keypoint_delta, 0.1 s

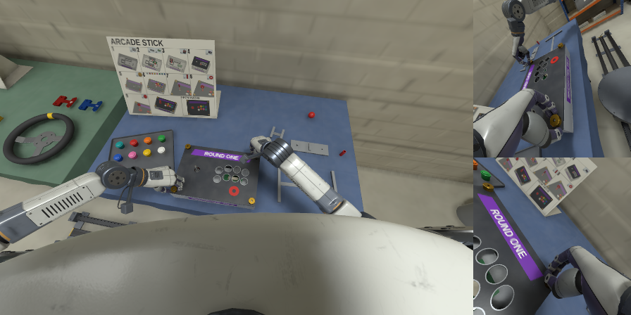R 81 651 358, -1 100 1, -27 -1 96, 0, tips 26 50 118, 23 56 124, 6 62 125, -10 42 58, -21 41 53. L -248 652 209, 0 100 0, -94 0 -33, 27, tips 16 -26 125, 23 -68 126, 7 -68 126, -10 -41 66, -21 -39 60. Base. Head -3 62. Camera 727, 0 88 47, 100 0 0

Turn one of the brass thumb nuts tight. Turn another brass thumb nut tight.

R503500497509501470492501530t488470505i501514502m500506500r500499504l500499504 L501499499495501499504501502t500500500i500499500m500500500r500500500l500500500 B500500500
